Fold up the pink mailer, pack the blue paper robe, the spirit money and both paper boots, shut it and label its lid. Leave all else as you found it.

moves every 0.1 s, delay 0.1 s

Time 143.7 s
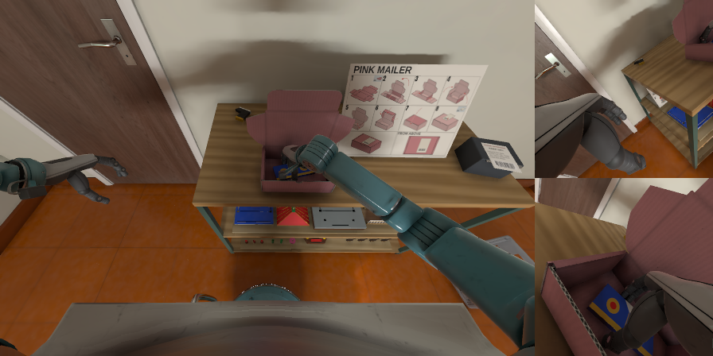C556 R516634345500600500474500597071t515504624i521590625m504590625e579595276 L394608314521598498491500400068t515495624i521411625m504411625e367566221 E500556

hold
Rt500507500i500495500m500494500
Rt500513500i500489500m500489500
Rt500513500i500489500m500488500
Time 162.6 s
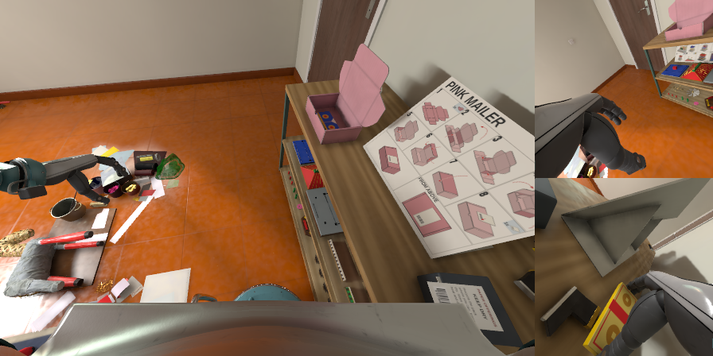C556 R674620263519598505473500596096t516480619i521611622m504610624e616579203 L394608314521598498491500400068t515495624i521411625m504411625e367566221 E500556

R482480460499501504500
R474480468499502504500
R464481477499503503500
R456481485499503503500
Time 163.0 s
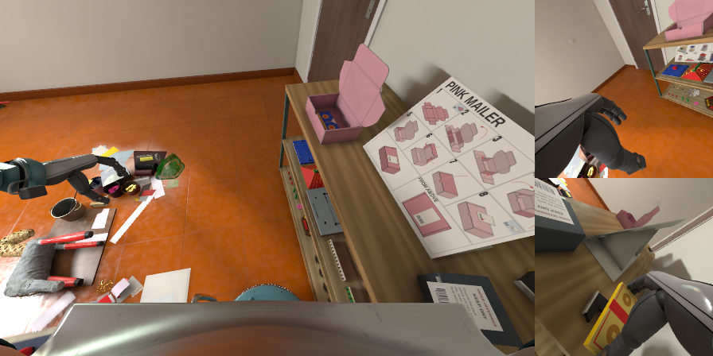C556 R665611247515599504475500597096t516480619i521611622m504610624e609577190 L394608314521598498491500400068t515495624i521411625m504411625e367566221 E500556

R450481490499504504500t497512503i499480506
R448482492499504504500
R447483493499504504500
R450484494500503504500
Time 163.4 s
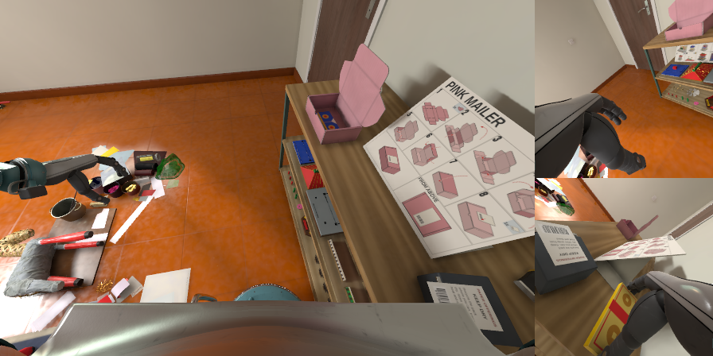C556 R644603242511599502480501598096t515480619i521611622m504610624e596579179 L394608314521598498491500400068t515495624i521411625m504411625e367566221 E500556

R468489496
R488497499
R498500501500500501500
hold
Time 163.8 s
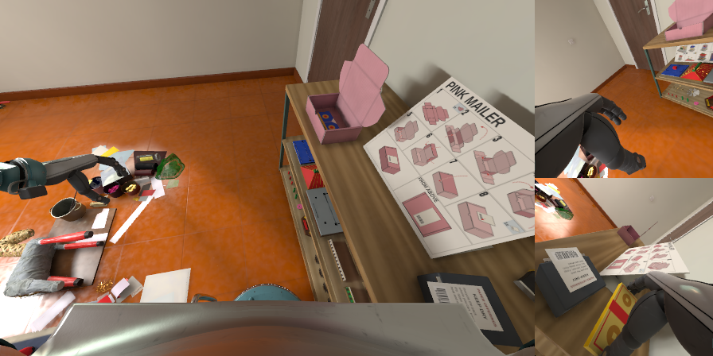C556 R633600241509600501483500598096t515480619i521611622m504610624e588580174 L394608314521598498491500400068t515495624i521411625m504411625e367566221 E500556

R500500500
B502501498
B506505491
B512510482
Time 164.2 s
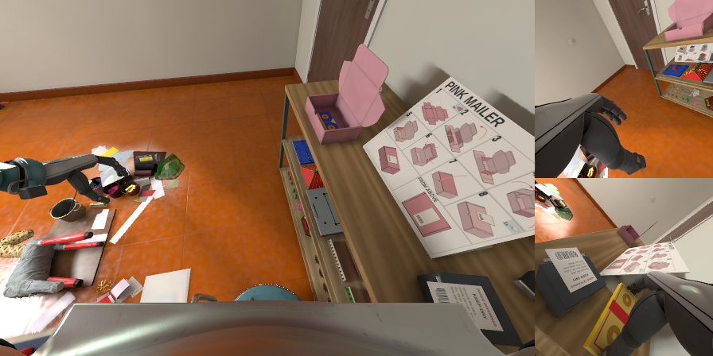C556 R633600241509600501483500599096t515480619i521611622m504610624e588580174 L394608315521598498491500400068t515495624i521411625m504411625e367566220 E500556

B518515473
B525519464
B531523455
B536527447
